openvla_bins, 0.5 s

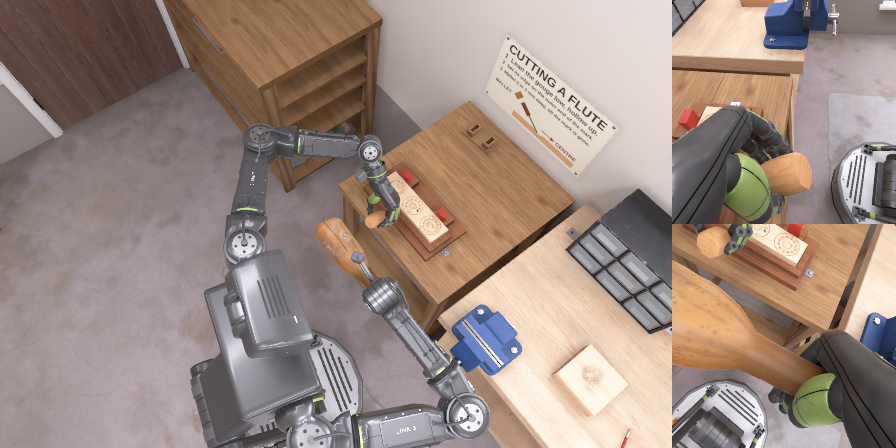R 87 192 1264, -41 43 80, 76 -33 57, 0, tips 13 52 118, 20 40 121, 5 35 118, -11 44 118, -28 47 108. L 115 -9 1426, -32 71 63, -88 -47 9, 28, tips -8 -23 120, 20 -64 124, 5 -68 126, -13 -73 122, -27 -68 109. Base. Camera 2278, -2 -42 -91

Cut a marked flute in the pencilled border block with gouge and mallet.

128 128 127 128 128 128 0 128 128 128 128 128 128 128 128 128 128 128 128 128 128 128 128 129 127 128 128 128 28 124 129 129 128 128 128 128 128 128 128 128 128 129 129 127 128 128 128
